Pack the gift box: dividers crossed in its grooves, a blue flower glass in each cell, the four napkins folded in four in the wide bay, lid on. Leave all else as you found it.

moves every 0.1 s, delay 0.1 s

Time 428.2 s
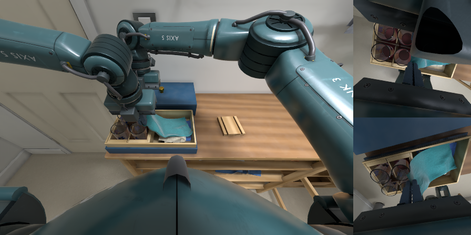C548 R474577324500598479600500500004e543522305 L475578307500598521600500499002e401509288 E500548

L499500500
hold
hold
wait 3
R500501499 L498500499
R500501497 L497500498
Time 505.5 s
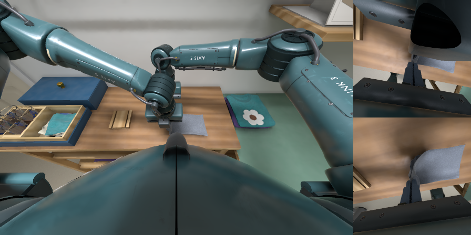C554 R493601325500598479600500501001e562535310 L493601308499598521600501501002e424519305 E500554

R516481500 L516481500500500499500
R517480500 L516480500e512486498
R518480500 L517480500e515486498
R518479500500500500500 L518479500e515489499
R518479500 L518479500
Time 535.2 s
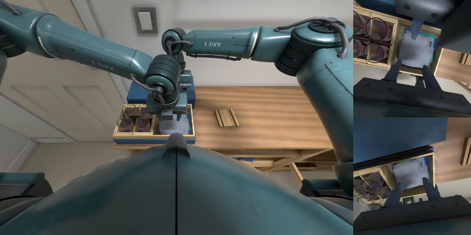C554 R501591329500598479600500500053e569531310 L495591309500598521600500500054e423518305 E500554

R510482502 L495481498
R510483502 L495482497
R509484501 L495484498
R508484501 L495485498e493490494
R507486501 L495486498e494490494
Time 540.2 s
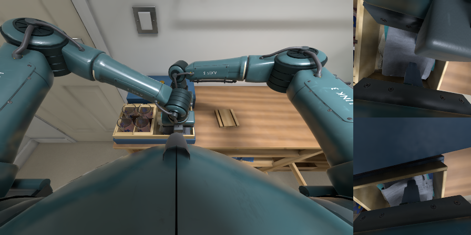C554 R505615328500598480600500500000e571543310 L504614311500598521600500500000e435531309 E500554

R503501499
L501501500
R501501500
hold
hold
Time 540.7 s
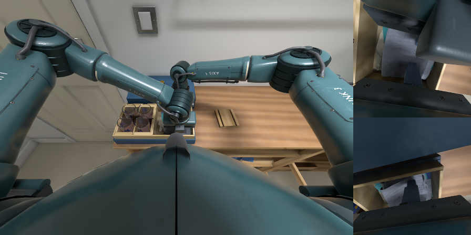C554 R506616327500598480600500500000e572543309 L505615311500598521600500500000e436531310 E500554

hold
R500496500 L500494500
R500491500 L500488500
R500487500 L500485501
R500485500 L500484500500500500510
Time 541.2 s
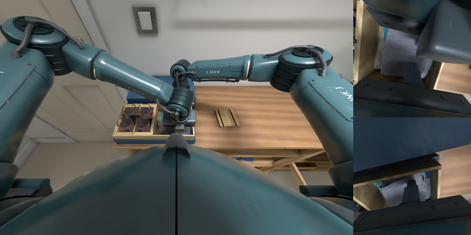C554 R506614327500598479600500500000e573542309 L505612311500598521600500500000e435530309 E500554

R500484500 L499483500501500500506
R500483500500500500510 L497482499500500500509
R500482501500500500508 L494481498500500500500
R500481502500500500512 L491481498500500500514
R500480502 L490481498
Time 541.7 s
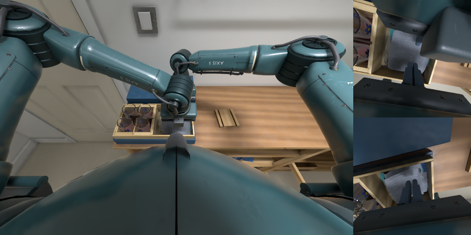C554 R506605328500598480600500500009e574537309 L503603311500598521600500500002e432524308 E500554

R500481502499500500514 L490481498500500500520
R500480502 L489481498
R501480502500500500505 L488481498500500500518
R503481502 L486483498
R506482503500500500504 L486483498500500500505
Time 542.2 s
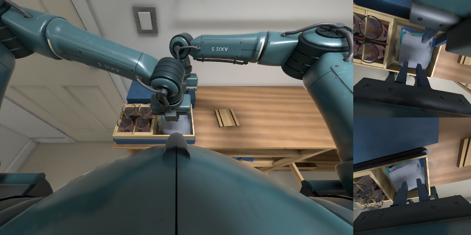C554 R506594329500598479600500500025e574532309 L497593310501598521600499500026e425518305 E500554

R508483503 L486484498
R508483503500500500504 L486485498500500500503
R508483503 L486486498
R507484503500500500504 L486486498500500501504
R507486502 L488487498e488489491
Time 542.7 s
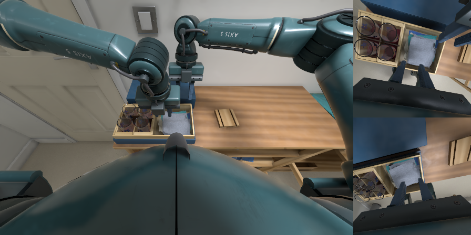C554 R510585330500598479600500500033e577528308 L490584309501598521600499500034e416514301 E500554

R506487502500500500503 L489487499e488491491
R506488502 L490489499
R505489502 L491491499
L495495499
R501498500 L498498500500500500503
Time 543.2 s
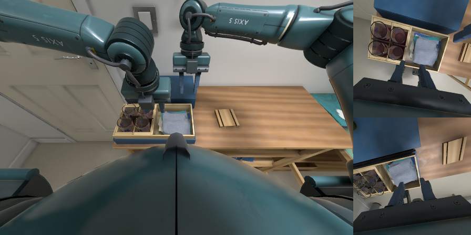C554 R513578331500598479600500500040e579525307 L484578308500598521600500500038e410511296 E500554

hold
hold
hold
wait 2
R509501500500502500504 L500499505499500500500
R518501499500503500510 L499499510
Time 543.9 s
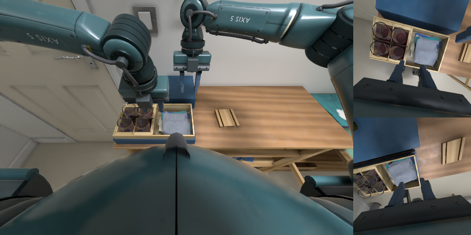C554 R514577331500598479600500500040e579524307 L483577308500598521600500500041e409511296 E500554

R524501499500504500500 L499498512498500500500
R526501499500505499507 L499498513498500500503
R527501499500506499500 L499498515498500500500
R529501499500506500507 L499498516498500500504
R531501499500506500500 L500497516498500500500
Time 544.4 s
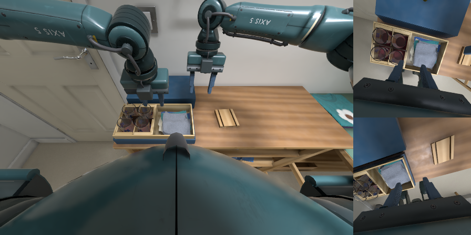C554 R526578331499598480600500492055e590525303 L483576314500598518600500500044e409512296 E500554

R531502499499507500506 L500497517498500500500
R527503497499508500500e521498487 L499498517498500500500
R522504495499510500505e520499487 L499498518498500500503
R515504493499513501500 L499497519498500500500
R510506492498515501505 L499497519498499500500
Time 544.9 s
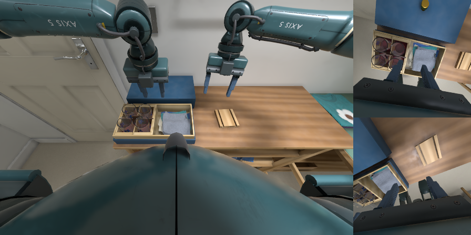C554 R540579329495598479597500477073e603525296 L483575323500599514600500500048e410514298 E500554

R508507491498516501500 L499498520498499500500
R507508491498516501505 L499499520498500500500
R507508490498517501500 L499501520498500500500
R507507490498517501505 L500503520498500500503
R507507491498517501500 L500505520
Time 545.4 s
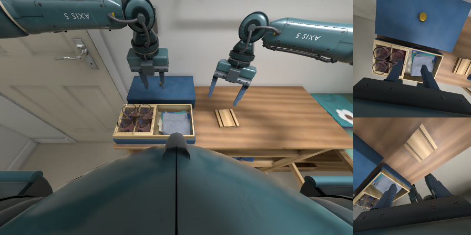C554 R545583325487597479586501450083e611528290 L482574334500600510600500500048e412516300 E500554

R507507491498516501506 L500506520499500500500
R507507491498516502500 L500506520499500500500e510503505
R508507491498517502504 L500506520498500500500e511503505
R507508492498517501500 L501506520
R505509493498516501500 L500506520499500500500
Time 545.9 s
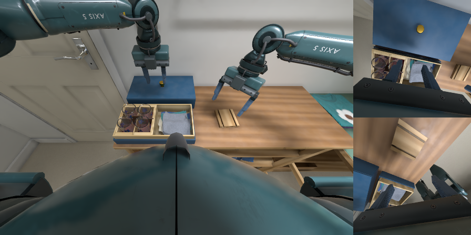C554 R549587320478596481567501425098e619531282 L482577345500600506600500500051e418518303 E500554

R502509494498516502500 L500506519499500500500
R500510496498516503505 L500506519499500500500
R498511497499515503500 L501506519499500500500
R498511498499514503500 L500505518499500500500
R498510497499514503500 L500505517499500500500
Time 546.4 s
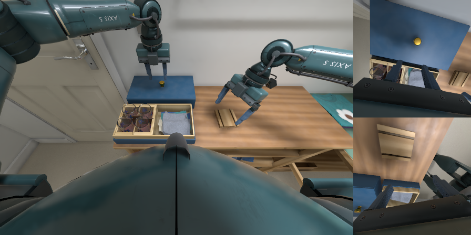C554 R550592317469594486542500409103e624534276 L483580355500600504600500500051e424522306 E500554

R498510498499514503503 L500505517499500500500
R498510498499513503500e505502492 L500505516499500500500
R498510498499512502500e504499493 L501505515499500500500
R498508499500512502500e504500493 L500504515499500500500
R499508499500512502503e505505492 L500504514
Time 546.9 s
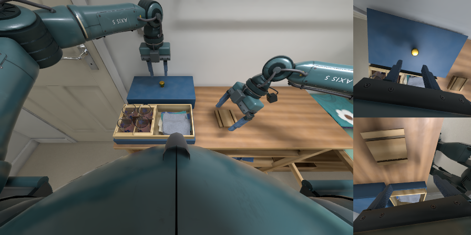C554 R549598316461592493518500402106e626535271 L483583364500600501600500500051e431526308 E500554

R499507499499510502500e504503493 L501503513500500500500
R499507498499508502500 L500504510
R499503500500505501500 L500502506499500500500
hold
R500501499 L500500500
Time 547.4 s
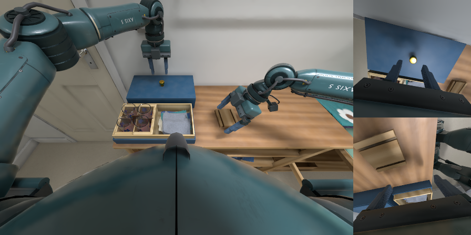C554 R548600315458591500501500400109e628536268 L483584370500600500600500500051e438528309 E500554

hold
hold
hold
L500504500500500500497
L501509500501500500494
L501512500
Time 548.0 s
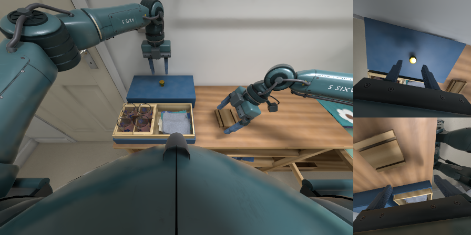C554 R548601315458591500501500400109e628536268 L483585370500600499600500500049e438528310 E500554

L501513499500500500497
L502515499
L502516499500500501500
L501515500
L500515500501500500497
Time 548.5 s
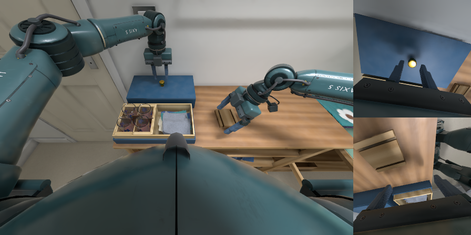C554 R548601315458591500501500400109e628536268 L484592370500600500600500500042e438531310 E500554

L500514500
L500513500500500500500
L500512500
L500511500
L500506500
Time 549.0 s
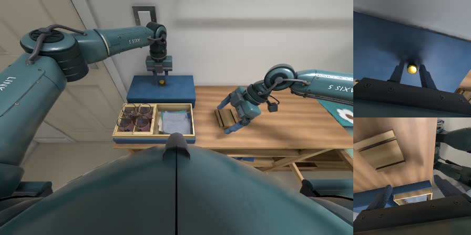C554 R548601315458591500501500400109e628536268 L484599370500600500600500500039e439535310 E500554

hold
hold
L500500500500500500461
hold
hold
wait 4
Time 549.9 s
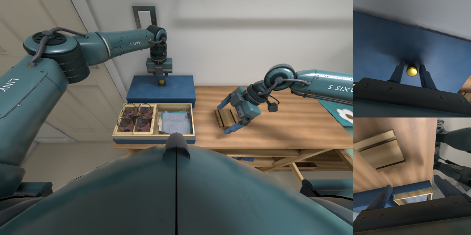C554 R548601315458591500501500400109e628536268 L484601370500600500600500500034e439536310 E500554

hold
hold
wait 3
L500495500
L500491500
L500487500
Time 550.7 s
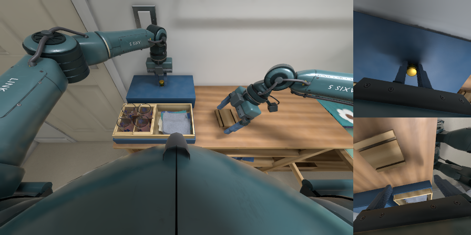C554 R548601315458591500501500400109e628536268 L484600369499600500600501500025e439536310 E500554

L500485499
L500483499
L500482498
L500482498
L500482498
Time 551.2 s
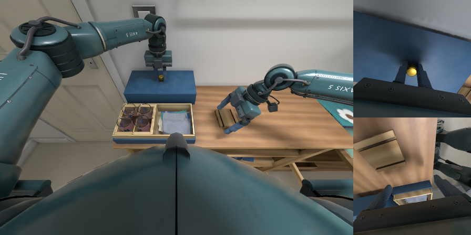C554 R548601315458591500501500400109e628536268 L484592369499600500600501500025e438532310 E500554

L501482499e501487499
L501482499
R500500500 L500482499
L499483498
L499482499
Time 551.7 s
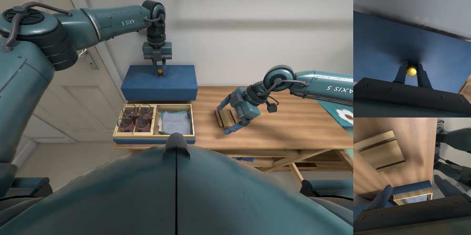C554 R548601315458591500501500400109e628536268 L484584368499600500600501500025e437527309 E500554

L500483499
L500484499
L501486499
L500487499
L500489499
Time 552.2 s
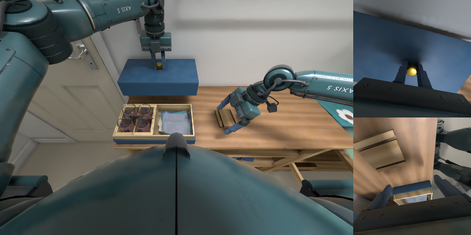C554 R548601315458591500501500400109e628536268 L484576368499600500600501500025e437523309 E500554

L500493499
L500497500
hold
hold
L500499499
hold
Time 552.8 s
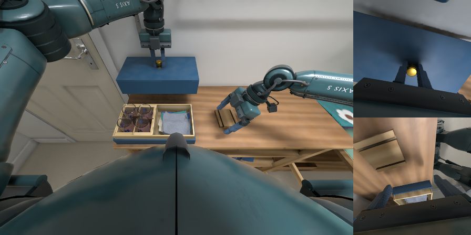C554 R548601315458591500501500400109e628536268 L484574368499600500600501500025e437522308 E500554

hold
hold
L500498495
L499498490
L499498488
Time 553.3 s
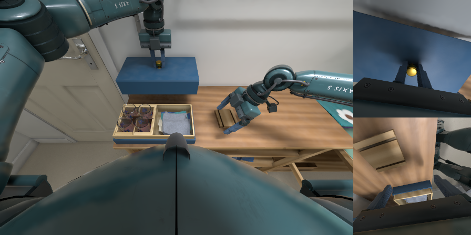C554 R548601315458591500501500400109e628536268 L484574366499600500600501500025e436522308 E500554

L499498487
L500498485
L499498484
L499498483
L499498483
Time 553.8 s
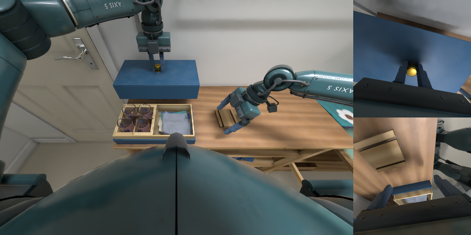C554 R548601315458591500501500400109e628536268 L483574359499600501600501500025e429520307 E500554

L499498482
L499498482
L499498481
L499497481
L499497480
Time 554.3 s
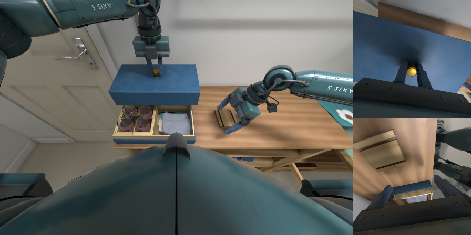C554 R548601315458591500501500400109e628536268 L482573349499600501600501500025e422519304 E500554

L498498480
L499499480
L499499480e490494494
L499500479
L498500480
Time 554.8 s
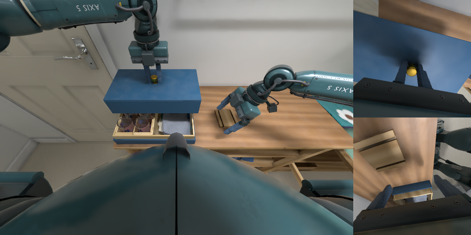C554 R548601315458591500501500400109e628536268 L482573338499600501600501500025e416517302 E500554

L499500480
L499499480
L499499480
L499499481
L499500481
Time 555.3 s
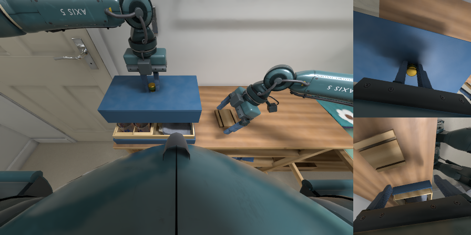C554 R548601315458591500501500400109e628536268 L481573328499600501600501500025e411516299 E500554

L499501482
L499503485
L499506489
L500511495
L500513499
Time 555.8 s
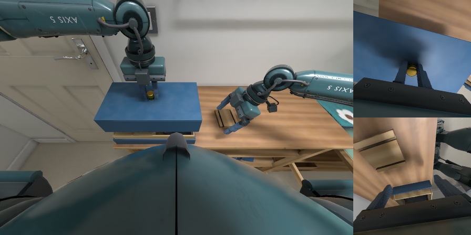C554 R548601315458591500501500400109e628536268 L480576320499600501600501500025e409516298 E500554

L500513500e500503501
L500513499e500503501
L500512499e499504501
L500510500e500506502
L500505500e500503501
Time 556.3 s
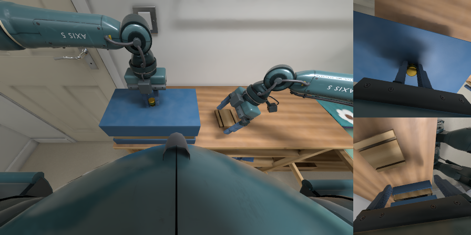C554 R548601315458591500501500400109e628536268 L480583320499600500600501500025e409518299 E500554

hold
L500499500
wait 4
L500499500
L499500501
L499501501
L499502500
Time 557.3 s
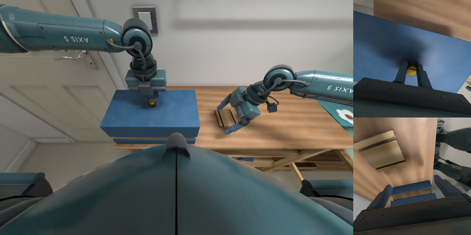C554 R548601315458591500501500400109e628536268 L480585320499600500600501500025e409520299 E500554

L500503500
L500503500
L500502500
L500502500
L500502500
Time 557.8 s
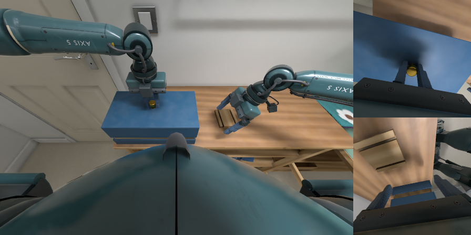C554 R548601315458591500501500400109e628536268 L480587320499600500600501500025e408521299 E500554

L500502500
L500502500
L500502499
L500503499
L500503500
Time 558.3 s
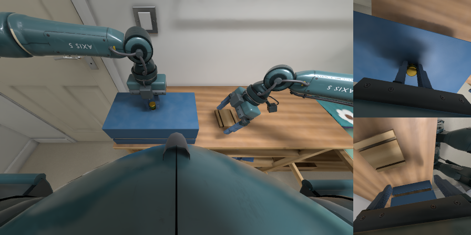C554 R548601315458591500501500400109e628536268 L480588320499600500600501500025e409521299 E500554

L500502500
L500502500
L500502500
L500502500
L500502500
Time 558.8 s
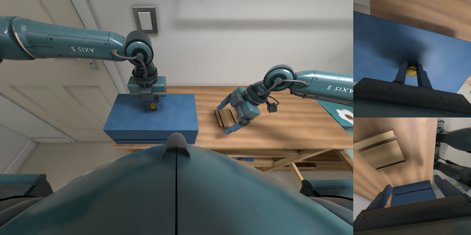C554 R548601315458591500501500400109e628536268 L480590320499600500600501500025e409522300 E500554

L500503500
L500503500
L500502500
L500502500
hold
L500499500
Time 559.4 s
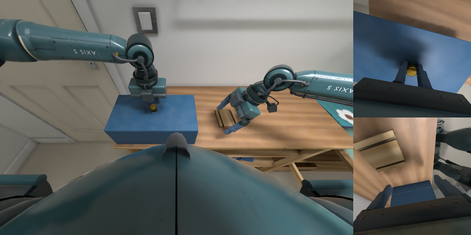C554 R548601315458591500501500400109e628536269 L480592320499600500600501500025e409523300 E500554

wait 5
L500500500
L500502499
L500504499
L500505499
hold
hold
L500504499
hold
hold
hold
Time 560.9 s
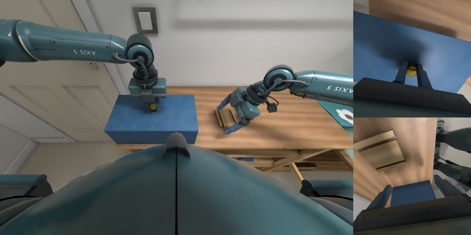C554 R548601315458591500501500400109e628536269 L480592320499600501600501500025e409523300 E500554

hold
hold
L500505499500500500515
L500504499500500500530
L500502500
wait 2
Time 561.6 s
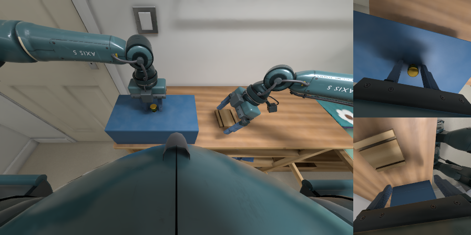C554 R548601315458591500501500400109e628536269 L480592320499600501600501500051e409524300 E500554

hold
hold
R503496500 L502494500499500500508
R505492499 L502486500499500500518
R507489499 L501479500
R508487499 L500476500500500500513
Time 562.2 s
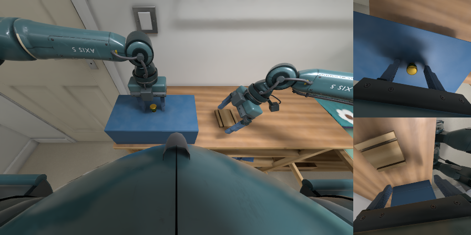C554 R549599315458591500501500400109e629536267 L480590320500600500600500500069e409523300 E500554

R508486499 L497476499
R508486499 L495476497500500499509
R509486498500501500500 L490477492
R510484498 L486478489500500500509
R511484498500500499500 L482480487
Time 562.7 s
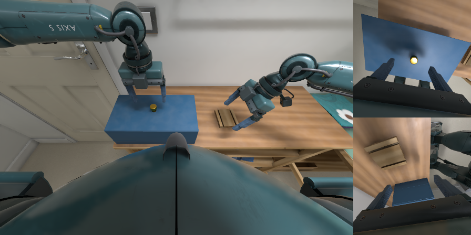C554 R554592314458591500500500400109e631535262 L478577318500600500600500500090e405517296 E500554

R511484498500500498500 L481479487500500500510e482489483
R511484498500500497500 L480480486
R512484497500500496500 L479481486
R512485497500500496500 L477484488499497501500
R512485497500500496500 L475487489499494501500
